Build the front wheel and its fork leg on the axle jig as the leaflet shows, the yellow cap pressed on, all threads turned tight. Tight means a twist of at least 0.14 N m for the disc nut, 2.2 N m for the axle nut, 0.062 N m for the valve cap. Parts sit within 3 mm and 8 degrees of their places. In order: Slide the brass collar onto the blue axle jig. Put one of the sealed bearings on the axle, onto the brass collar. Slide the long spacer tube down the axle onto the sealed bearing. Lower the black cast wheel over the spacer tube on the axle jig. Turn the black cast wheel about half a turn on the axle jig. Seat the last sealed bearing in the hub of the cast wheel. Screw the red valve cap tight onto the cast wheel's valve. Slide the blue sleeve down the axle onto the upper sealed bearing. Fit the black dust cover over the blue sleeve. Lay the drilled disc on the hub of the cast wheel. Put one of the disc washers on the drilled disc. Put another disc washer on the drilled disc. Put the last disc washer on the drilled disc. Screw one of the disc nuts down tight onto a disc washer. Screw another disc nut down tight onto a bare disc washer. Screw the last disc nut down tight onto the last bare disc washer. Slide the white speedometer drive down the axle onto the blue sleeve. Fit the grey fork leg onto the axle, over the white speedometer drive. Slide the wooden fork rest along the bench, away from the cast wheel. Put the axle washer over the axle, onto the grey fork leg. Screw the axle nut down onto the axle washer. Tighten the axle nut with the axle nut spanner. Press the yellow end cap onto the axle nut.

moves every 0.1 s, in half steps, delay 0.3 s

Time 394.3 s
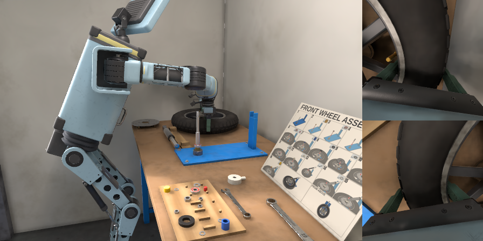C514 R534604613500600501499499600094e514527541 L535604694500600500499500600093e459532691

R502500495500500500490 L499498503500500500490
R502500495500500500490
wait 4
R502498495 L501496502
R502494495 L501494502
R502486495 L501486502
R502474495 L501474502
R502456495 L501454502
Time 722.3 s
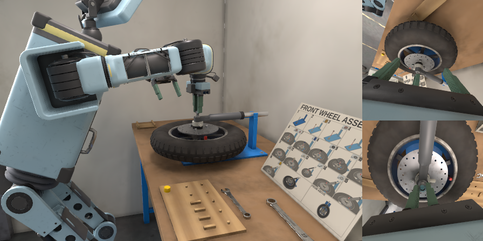C514 R516562529500600499554499416018e505503453 L486550559536586463572500569110e407516628

hold
R500502500500544500500e498492501
R500502500500590500500
R498502501500606500500e498490501
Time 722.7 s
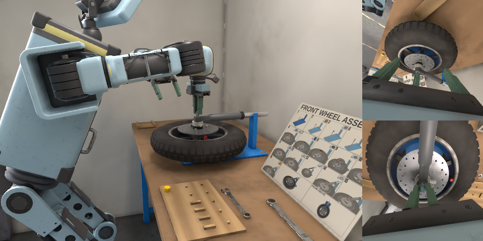C514 R516563529500600499554499416018e505504453 L486550559536586463572500569110e407516628

R498502501500604500500
R498502501500604500500e498490501
R498502501500606500500
R499502503500606500500e496488502
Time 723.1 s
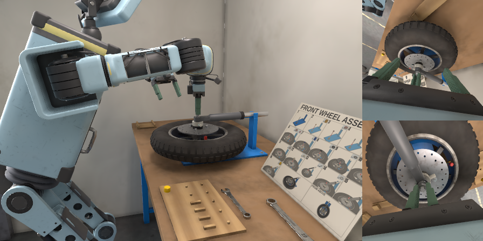C514 R516563529500600499493499400018e505503453 L486550559535586463572500569110e407515628

R499502503501606502500
R499502503501606502500e497486506
R499502503500606500500
R500502504500606500500e494484506
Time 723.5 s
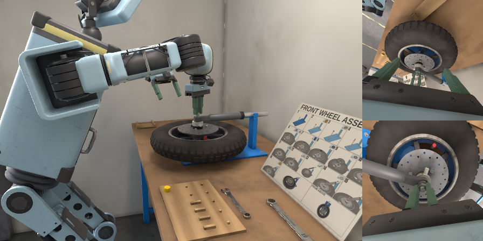C514 R516564529500600499423500436018e505500453 L486550559536586463572500569110e407515628

R500502504501606502500
R500500504501606502500
R502500504500604500500e494484506
R502500504500604500500
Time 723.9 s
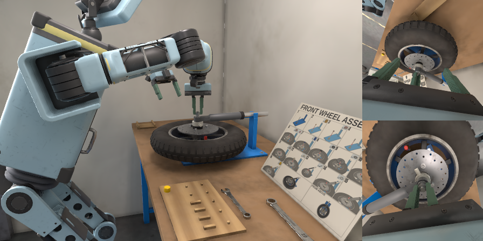C514 R516564529500600499401501511018e504497454 L486550559536586463572500569110e407515628

R502500504500606500500e494484506
R502500504500606500500e490480507 Le498496501
R502500504500606500500
R502500504500606500500e490482507
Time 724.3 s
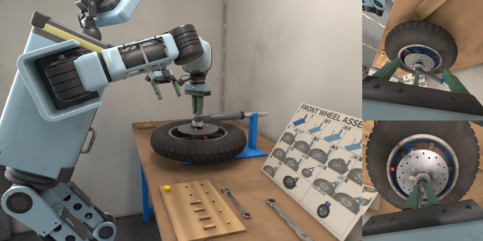C514 R516564529500600499439501579018e502494455 L486550559536586463572500569110e407515628

R502500504500606500500 Le500504500
R504500503500606500500
R503500501500606500500e487478509
R501500502500606500500
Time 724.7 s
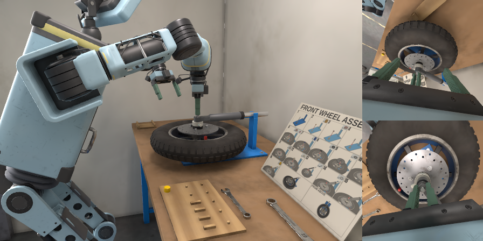C514 R516564529500600499515501599018e501490456 L486550559536586463572500569110e407515628

R501500502500598500500
R501500502500560500500
R501500502500522500500
hold
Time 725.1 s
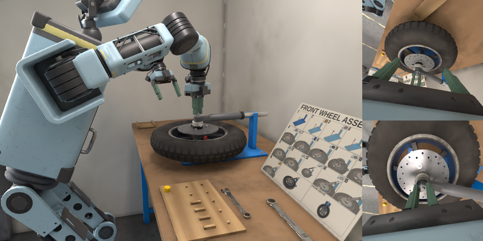C514 R516564529500600499582501557018e498486458 L486550559536586463572500569110e407516628

hold
R501500502500498500510
hold
hold
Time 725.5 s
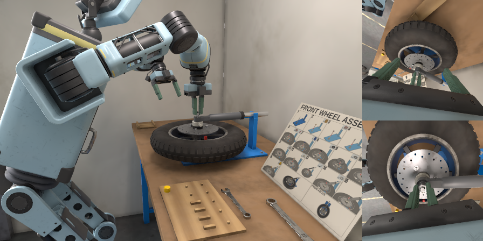C514 R516564529500600499591501541018e497485458 L486550559536586463572500569110e407516628

hold
R500500500500492500500
R500500500500456500500
R502500499500416500500e507510492
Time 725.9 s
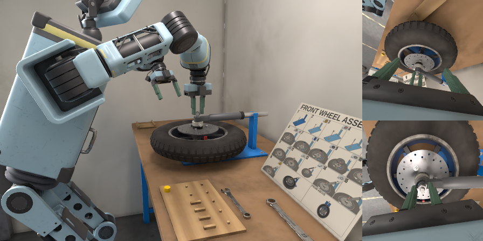C514 R516564529500600499591501542028e497485459 L486550559536586463572500569110e407516628

R501500497500398500500
R500500500500396500500
R500502500502394499500e511518492
R500500500502394499500
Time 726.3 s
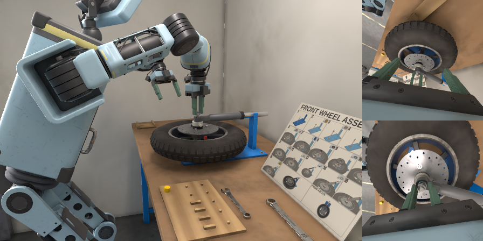C514 R516564529500600499565501576028e498486458 L486550559536586463572500569110e407516628

R500500500500396500500
R500502500500396500500e507516496
R500500500500394500500
R500500500499394498500
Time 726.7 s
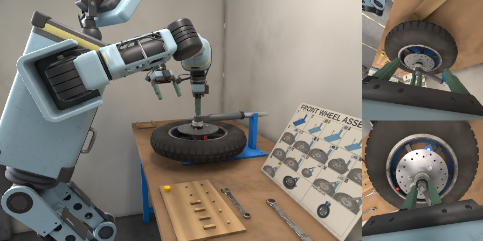C514 R516564529500600499490501599028e501490456 L486550559536586463572500569110e407515628

R500502500500396500500e505514493
R500500500500396500500
R500500500500394500500
R498500501500394500500e503512494
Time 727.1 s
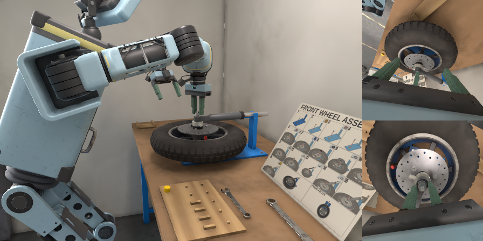C514 R516564529500600499421501562028e503495454 L486550559536586463572500569110e407515628

R500500500502394499500
R500498500502394499500
R500502500500396500500e502510499
R500502500500396500500
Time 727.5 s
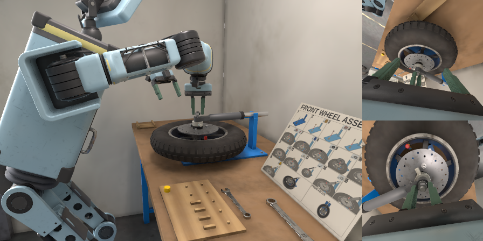C514 R516564529500600499401500486028e504498454 L486550559536586463572500569110e407516628

R500500500500394500500
R499502498500394500500e503510501
R500500500502396499500
R500498500502394499500
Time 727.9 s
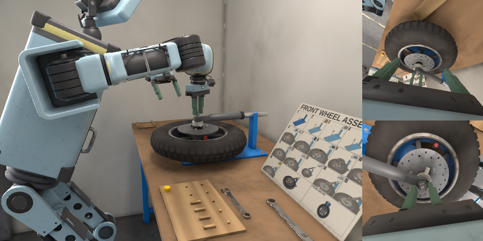C514 R516564529499600500442499419028e504500453 L486550559536586463572500569110e407515628

R500498500500394500500e500506500
R500502500499394498500
R501500502502396499500
R500500500500402500500e501508497
